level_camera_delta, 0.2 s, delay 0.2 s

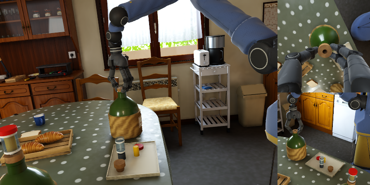R -119 268 1155, 0 100 1, 79 0 -62, 30, tips 0 -26 176, 15 28 177, -15 27 177. Camera 518, -3 25 97, 100 10 0

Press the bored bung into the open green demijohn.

R500511501500500500485t500534485i500473491m500474491
